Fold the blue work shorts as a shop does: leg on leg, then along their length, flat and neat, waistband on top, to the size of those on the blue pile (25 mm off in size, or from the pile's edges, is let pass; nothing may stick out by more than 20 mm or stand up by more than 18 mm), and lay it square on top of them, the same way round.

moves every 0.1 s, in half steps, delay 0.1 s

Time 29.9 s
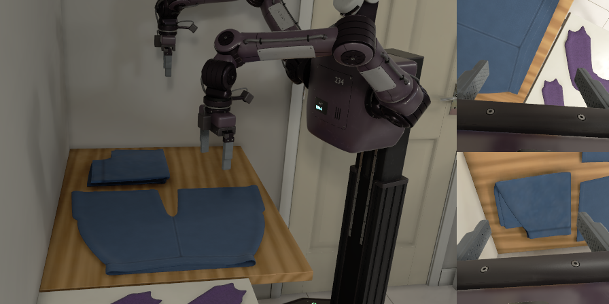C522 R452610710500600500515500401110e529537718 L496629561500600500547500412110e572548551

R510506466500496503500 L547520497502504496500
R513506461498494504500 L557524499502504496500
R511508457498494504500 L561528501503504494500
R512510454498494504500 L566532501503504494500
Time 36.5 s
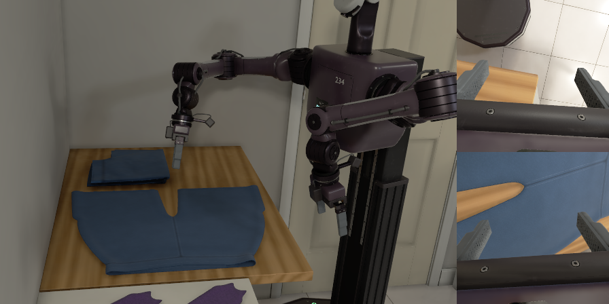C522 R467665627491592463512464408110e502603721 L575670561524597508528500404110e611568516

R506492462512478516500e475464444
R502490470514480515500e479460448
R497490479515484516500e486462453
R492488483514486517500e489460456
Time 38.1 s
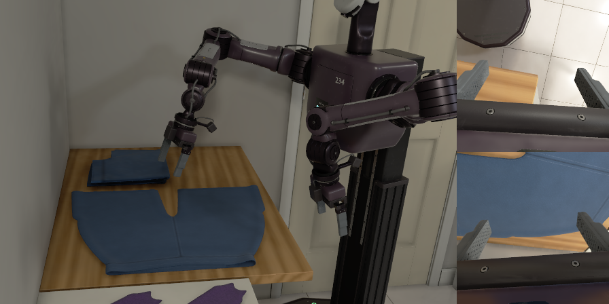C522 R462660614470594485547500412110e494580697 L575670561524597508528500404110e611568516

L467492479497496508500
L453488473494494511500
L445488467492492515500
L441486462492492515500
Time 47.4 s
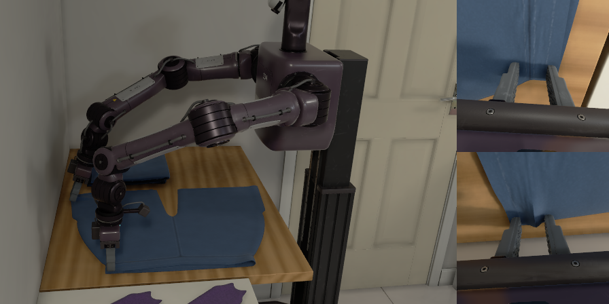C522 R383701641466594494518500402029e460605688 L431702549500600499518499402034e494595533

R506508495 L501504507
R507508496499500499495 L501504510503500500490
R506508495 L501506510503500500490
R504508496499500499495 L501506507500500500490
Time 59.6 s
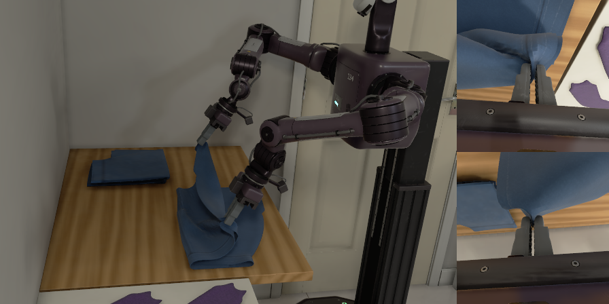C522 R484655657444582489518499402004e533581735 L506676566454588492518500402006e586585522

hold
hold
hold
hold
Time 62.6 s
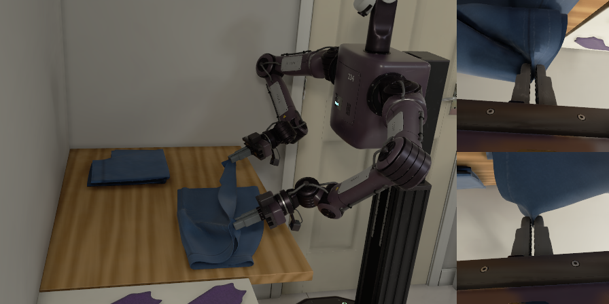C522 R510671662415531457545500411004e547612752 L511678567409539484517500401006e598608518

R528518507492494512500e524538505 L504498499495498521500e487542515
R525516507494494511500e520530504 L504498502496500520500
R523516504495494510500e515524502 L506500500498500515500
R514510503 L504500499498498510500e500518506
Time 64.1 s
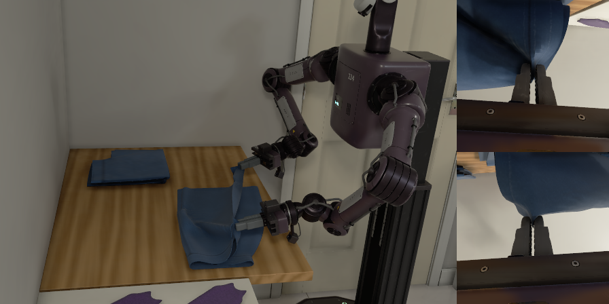C522 R518676664415517450550500414004e554623752 L512678566404521482518500402006e596620523

hold
R507504502500502503500e506510500 L503502500
R511510503e516524499 L506504500500500497500e511502498
R515514505498504504500e525532501 L508506500e517502495
R518514505497506506500e537536504 L511506500500500497500e513504496
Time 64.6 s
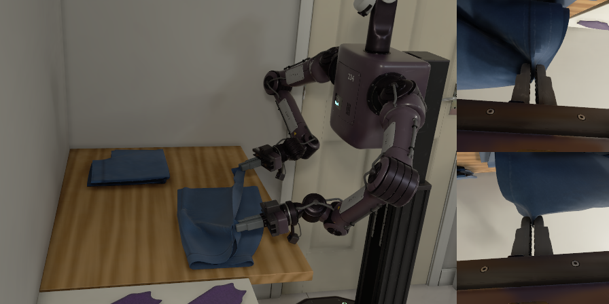C522 R519678664414515452549500413004e557627752 L513679566404522482518500402006e598621522

R518518505496506507500e542540504 L510508502502500496500e511502498
R518520505497506508500e545540504 L508510500502500496500e513502496
R520520506498506507500e548538502 L510510499502500496500e514504498
R520520506497506506500e550536500 L511510500502500496500e513504499
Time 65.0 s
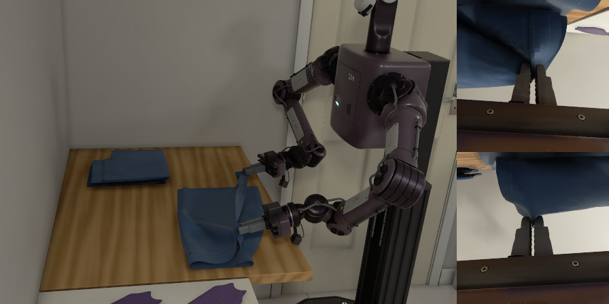C522 R523683665411509456545501411004e567636753 L514682567405525483518500402006e601621522

R520520506496506507500e548534496 L510510502502500496500e511502498
R521518505496506507500e547532495 L508508500502500496500e510502499
R520516506498506507500e543528493 L510508499502498496500e511504498
R517516506498506507500e540524493 L508508500500498497500e510504499
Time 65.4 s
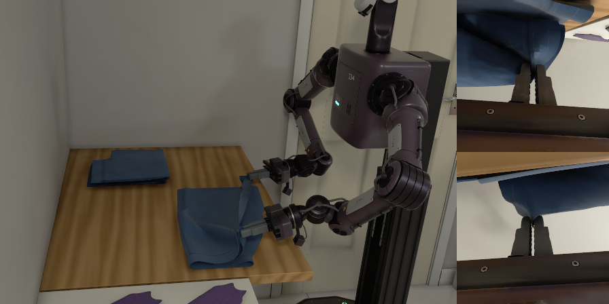C522 R527687666409504460541501409004e577643751 L516684567406529483518500402006e603622521

R514514506497504506500e534520493 L507506502500500497500
R513512505497504503500e527516494 L506504500500500497500
R508506503
hold
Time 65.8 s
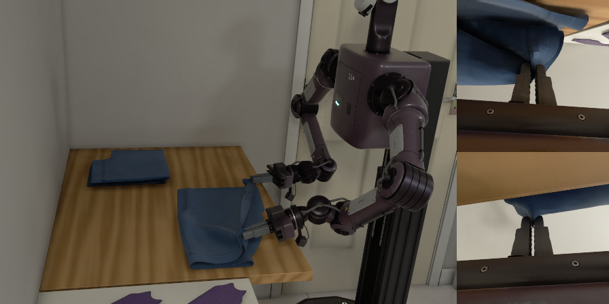C522 R529690666408500462538500408004e583646750 L517685567406531483517500402006e604622521

hold
hold
R506502503500502503500e510506496 L504498499
R510504505498502507500e521510494 L507498499
R511506506497502508500e529514493 L508498500500498503500
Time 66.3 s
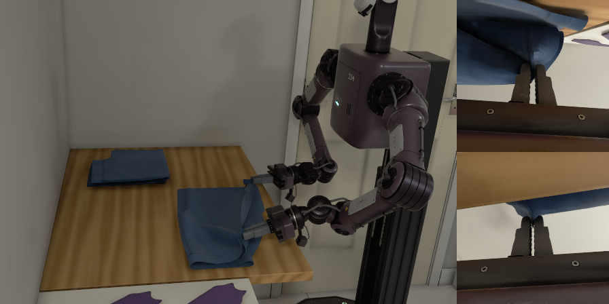C522 R530690667407499463537500407004e584647750 L518685567406531484517500402006e604622521

R511508506497502508500e532516490 L508498500498498504500
R512510508495504510500e534518487 L508500500
R514510509495504510500e539518483 L510500499500500503500e508508503
R515510508497504511500e540518482 L510498499498498504500e513510502
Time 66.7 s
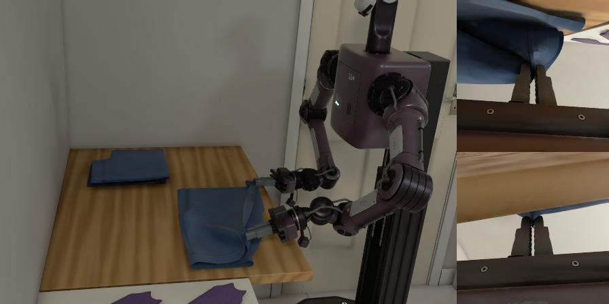C522 R532692668407491465536500407004e591651747 L519686567406529483518500402006e605623522

R515510508497504511500e540518482 L510498499498498504500e511512503
R514510509495504510500e539516480 L508498500e510510502
R514508509497504508500e535514479 L509498497500498503500e510508502
R512508508498504507500e529512481 L506496497498498504500e508508503
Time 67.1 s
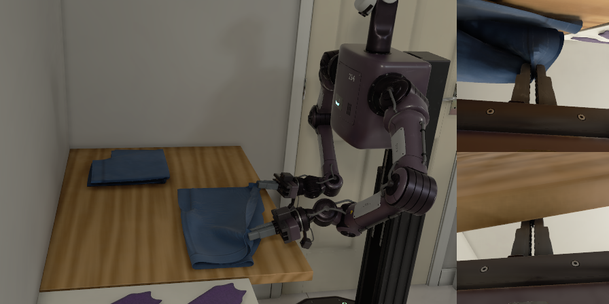C522 R535695669407483467533500406004e600654743 L521686568405528483517500402006e607626522

R510508507497504506500e523510484 L506498497e508508503
Re515506489
hold
hold
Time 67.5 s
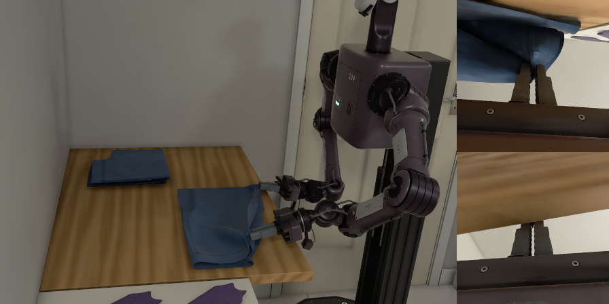C522 R536696669407479469532500405004e605656740 L522686568405526483517500402006e609627522

hold
hold
R493488501501502501500e504498504 L495492494
R483476499e508494509 L489488494500498503500
R477470499500502503500e507492510 L486486494
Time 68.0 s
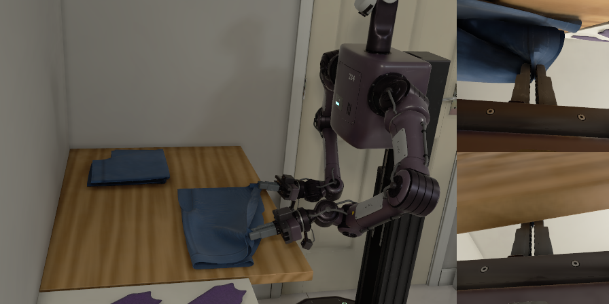C522 R535694669407479469531501405004e605656740 L521686568405526483517500401006e609627522

R473466498e507492510 L485486492
R472462496499502501500e505494509 L483486494
R468458495497502503500e504494507 L482484492500496503500
R465456494498502504500e504496504 L480484494
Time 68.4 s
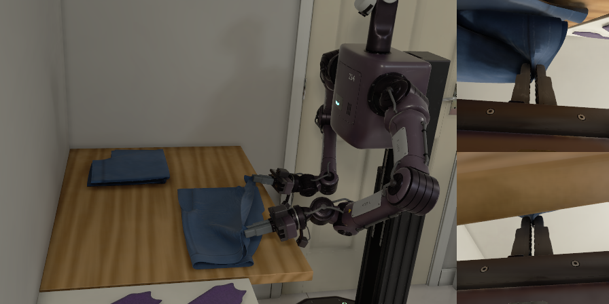C522 R529687668407477471530500405004e607654742 L518683567405525483518500402006e608625522

R463456493500504503500e503498503 L479484495
R461454493500504503500e491500503 L476482495
R459452491498502504500 L475480493500500503500
R455450490497502506500 L473478495500500508500
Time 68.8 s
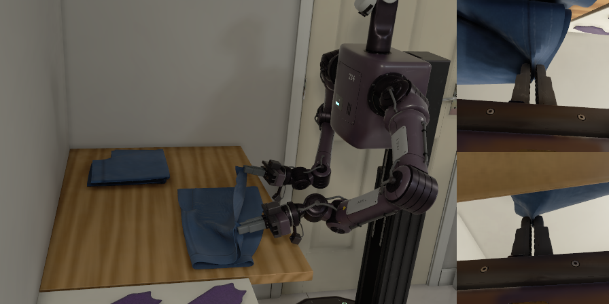C522 R519677666407474473528501404004e606654743 L512679565405524482519500402006e607624521

R455452490497502506500 L473478495498498510500
R451442491497502511500 L472476493498500513500
R435430489495504518500 L468476492497500514500
R418420486494504522500 L465478492497500514500
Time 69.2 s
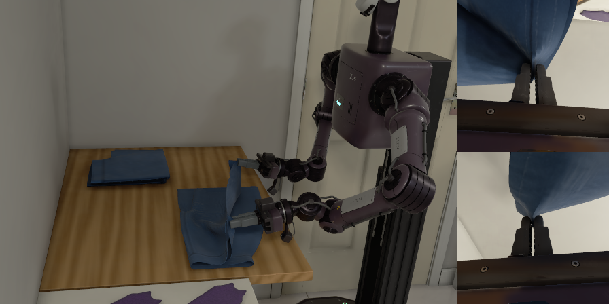C522 R514670666406478474526500404004e604653745 L507675565403516482518500402006e605625522

R506516500500500497500 L510510502502500496500 B500500499
B500500499
R515508505496502507500 B499500499
hold
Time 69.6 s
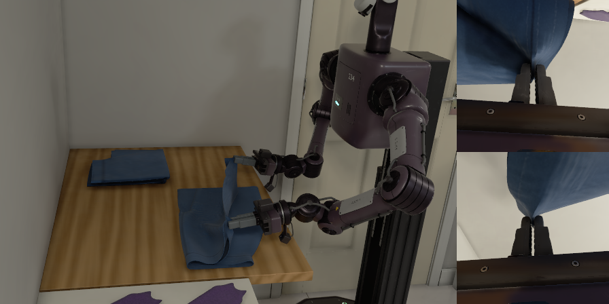C522 R513670665406480473527501404004e602652746 L507676564403517482519501402006e605625522

hold
hold
hold
hold
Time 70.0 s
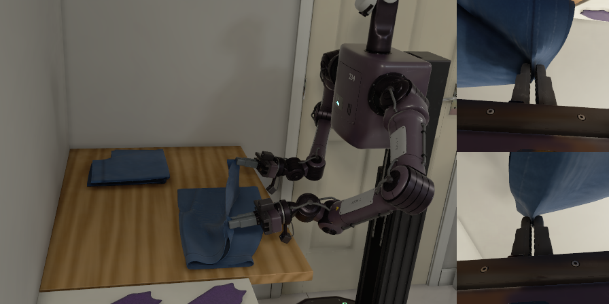C522 R514672665406479474527501404004e604653745 L507676564403517482518501402006e605625522

hold
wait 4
R501484501499500501500 L500494500
R499468501 L497490500499500501500
R497460500 L494486500
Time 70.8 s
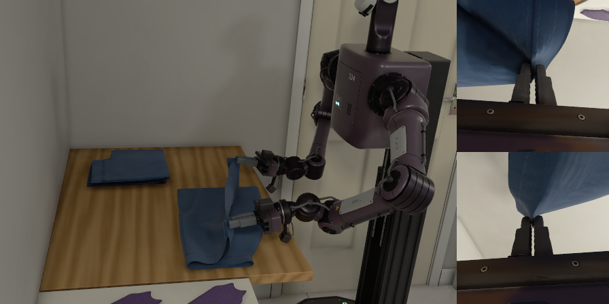C522 R514670665406478474527500404004e604652745 L507675564403517482518500402006e605625522

R497458500499502499500 L493486501498500504500
R494458500 L490486501
R490460498 L489486500500500506500
R482464498498502504500 L487484498498500507500
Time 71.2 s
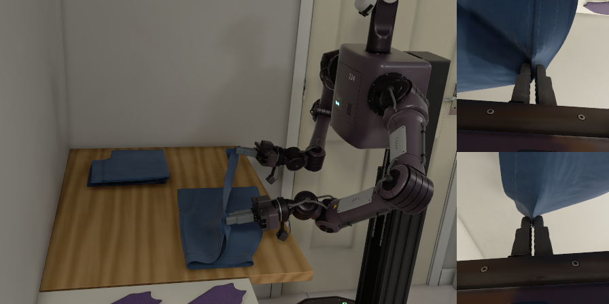C522 R512660664406479475526499403004e603650748 L504672564403513482518500402006e605625522

R475466496498502507500 L485486498498500510500
R465466494498502507500 L482484498498500510500
R458466493497502508500 L480484496497500511500
R451470491497502508500 L477482496497500511500
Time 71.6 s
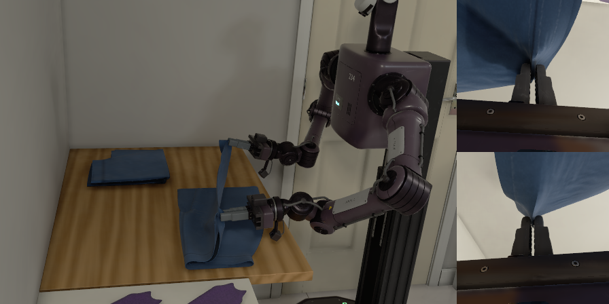C522 R506653663406474476525500403004e600652746 L500669564402507482518500402006e603626523

R448472491498504507500 L477484496498500510500
R448470491498504507500e463514477 L477484496498500513500
R451470491498502507500 L477486496498500513500
R454470491498502510500 L477486496498500510500e478504509
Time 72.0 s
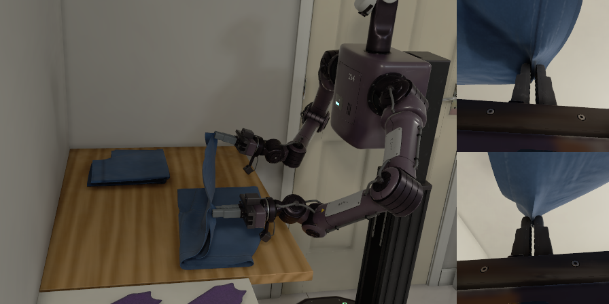C522 R492646661408468479523499403004e591656740 L494666563402497482518500402006e600628525

R455472493498502510500 L477484496498500510500
R458472493497502508500 L477486496498500510500
R458472493497504508500 L479488498498500510500
R459474494497504508500 L480486496498500510500
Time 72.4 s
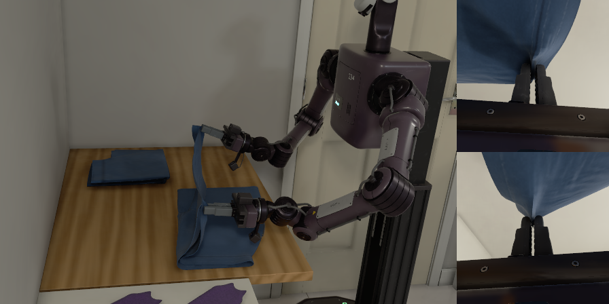C522 R482641659410461481521499402004e585658734 L489663562402490483518500402006e596629527

R461476493500502508500 L480486496498500510500
R463478493500502508500 L482488498498500510500
R465478494498502507500 L483490497498500507500
R469480496498502507500 L485490498498498507500
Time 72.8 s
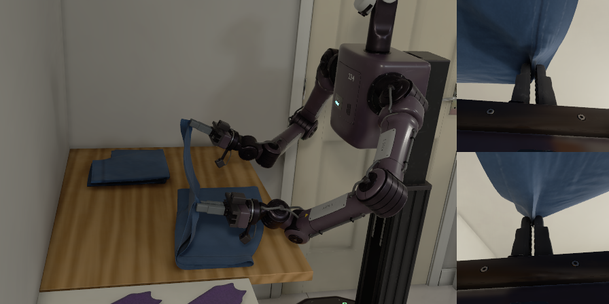C522 R473636657412456483519500402004e579659729 L484661561403483483517500402006e593631529

R472482496498502507500 L486490497498498507500
R475486496498502504500 L487492498498500507500
R480488496498502504500 L490492498
R489492500 L494496500500500503500
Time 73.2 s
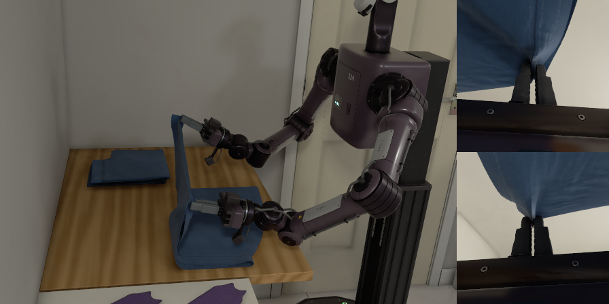C522 R468633656413453484518499402004e575660726 L481660560404479483518500402006e592632531

hold
R503498503
L504496502
hold
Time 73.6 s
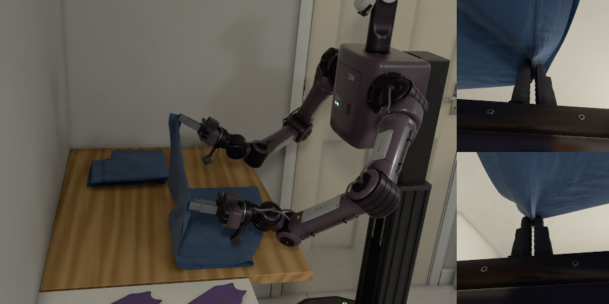C522 R466633656414452485518499402004e574660724 L480660560404478483518500402006e591633531

hold
hold
L500498503
R500498503
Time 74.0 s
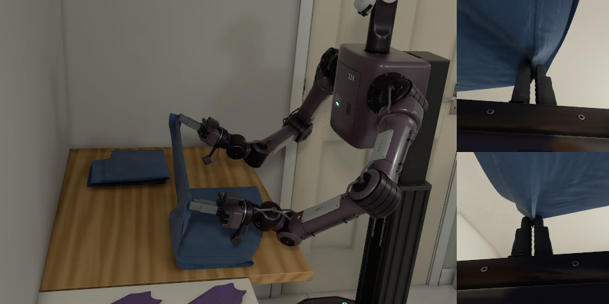C522 R466633656414452485518500402004e574660724 L480660560404478483518500402006e591633531

hold
hold
hold
hold
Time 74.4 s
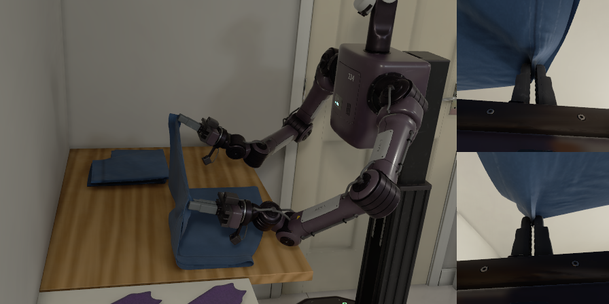C522 R466633656414452485518500402004e574660724 L480660560404478483518500402006e591633531

hold
hold
hold
hold
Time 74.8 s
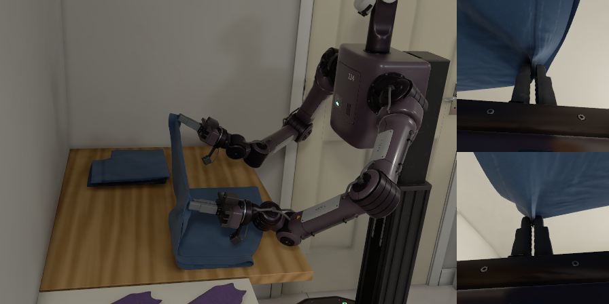C522 R466633656414452485518499402004e574660724 L480660560404478483518500402006e591633531

hold
hold
hold
hold
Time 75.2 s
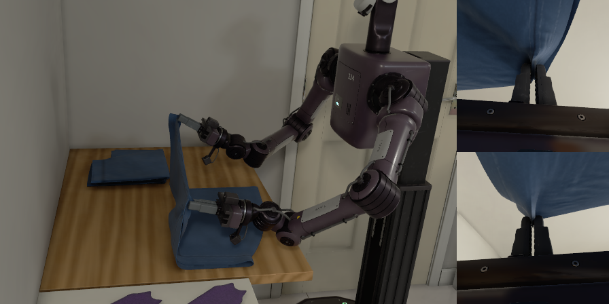C522 R466633656414452485518499402004e574660724 L480660560404478483518500402006e591633531

hold
hold
R514508503500500497500 L508500503501500499500
R525518507 L514502503500500497500
R535524508502500496500 L518504505500500494500
